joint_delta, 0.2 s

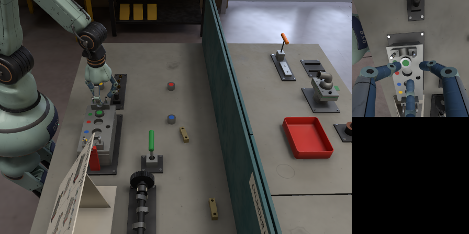R joints 18 -3 128 4 49 14, 304 -97 171, -1 2 -100, 82 -58 -2, 43, tips 0 -29 146, 26 14 147, -25 14 147. Torso joints 285. Base. Camera 499 -1082 977, 6 73 -68, 100 -6 3

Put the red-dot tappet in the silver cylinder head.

R417538437487520587501t500500500i499499500m500500500 B500500500
